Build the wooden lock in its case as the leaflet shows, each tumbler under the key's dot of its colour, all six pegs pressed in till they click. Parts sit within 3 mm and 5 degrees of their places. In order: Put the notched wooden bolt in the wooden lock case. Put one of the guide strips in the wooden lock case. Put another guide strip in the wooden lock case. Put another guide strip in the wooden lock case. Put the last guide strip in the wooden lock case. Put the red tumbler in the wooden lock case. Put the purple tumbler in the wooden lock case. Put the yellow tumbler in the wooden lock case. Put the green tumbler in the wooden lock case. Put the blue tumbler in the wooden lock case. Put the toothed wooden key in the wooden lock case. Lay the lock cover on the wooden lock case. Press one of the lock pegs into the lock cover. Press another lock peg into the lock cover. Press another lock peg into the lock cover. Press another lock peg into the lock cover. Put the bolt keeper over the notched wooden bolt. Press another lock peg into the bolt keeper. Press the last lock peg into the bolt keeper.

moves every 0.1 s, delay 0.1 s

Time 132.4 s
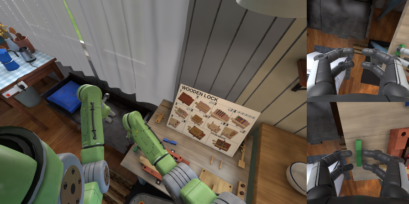C551 R480700335500600500583500444022t518481631i518519630m482519630r482481631e525631273 L436669359497599517593509465015t518515631i518484630m482484631r482516631e454625275

hold
hold
hold
R501499499
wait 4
L501499500
hold
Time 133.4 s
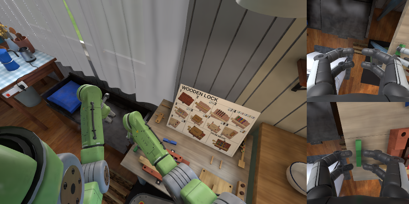C551 R480700335500600500583500444022t518481631i518519630m482519630r482481631e525631273 L436669359497599517593509465015t518515631i518484630m482484631r482516631e454625275

hold
hold
R502506500
R503513500
R503515500
R502512500t500504499i500498500m500497500r500503499
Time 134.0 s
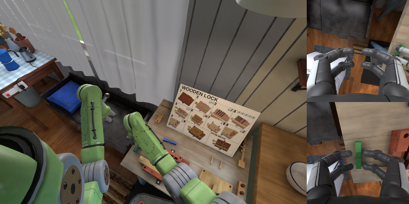C551 R481703336500600500583500444022t518481631i518519630m482519630r482481631e525631273 L436669360497599517593509465015t518515631i518484630m482484631r482516631e454625275

Rt500506499i500495500m500495500r500505499
R501501498t500505500r500505500
Rt500503500i500495500m500495500r500505500
Rt500502500i500495500m500495500r500504500
Rt500498500i500495500m500495500r500505500
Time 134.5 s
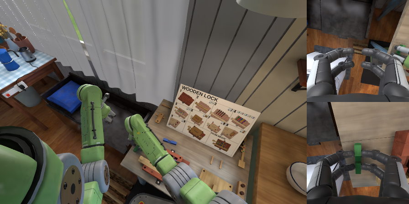C551 R481706336500600500583500444012t518486631i518515630m482514630r482486631e526632273 L436669359497599517593509465015t518515631i518484630m482484631r482516631e454625275

Rt500500499i500498498m500498498r500503498 L501499499
Rt500502498i500496497m500496497r500505497
R500499499
R501492499m500496498
R501481499i500496498m500495497r500505497
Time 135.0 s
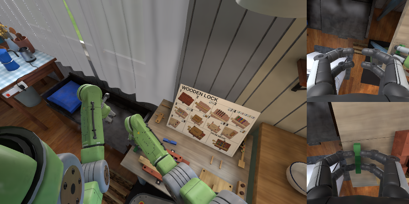C551 R481706336500600500583500444010t518486630i518512630m482513630r482487630e525632273 L436669360497599517593509465015t518515631i518484630m482484631r482516631e454625276

R501463499t500503499i500495498m500494497r500506497
R505453496t500503498i500494497m500493496r500507496
R521462485502498503500t500504498r500508496
R539479472503496506500i500493496m500492496r500509495
R550492464504496508500t500505497i500492496m500491495r500510495
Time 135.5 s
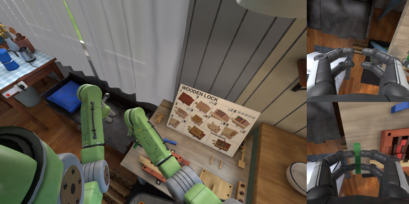C551 R485688333497600502584503445010t518487630i518512630m482513630r482487630e530633268 L436669359497599517593509465015t518515631i518484630m482484631r482516631e454625275

R550501465504496508500 L502498498
R537515473503496506500
R523525483501497503500
R511523492500499501500
R503516497
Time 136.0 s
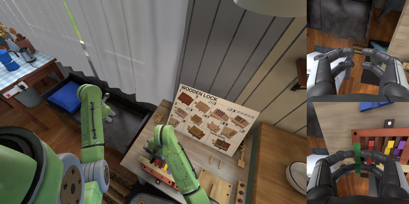C551 R504692320485598508586517452010t518487630i518512630m482513630r482487630e547643246 L435668360497598517593509465015t518515631i518484630m482484631r482516631e453625276

R500508499
hold
hold
hold
hold
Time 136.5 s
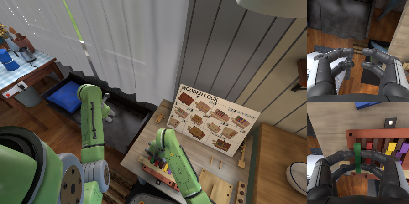C551 R506696318484598508586517452010t518487630i518512630m482513630r482487630e549644244 L436669360497599517593509465015t518515631i518484630m482484631r482516631e454625276

hold
hold
hold
hold
R501502498502500501500
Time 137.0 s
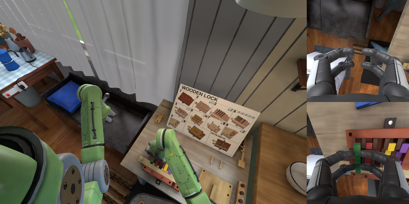C551 R506696319484598508586517452010t518487630i518512630m482513630r482487630e549644244 L436669360497599517593509465015t518515631i518484630m482484631r482516631e454625276

R501505498503501502500
R502504498
hold
R502500498500500501500
R502501498
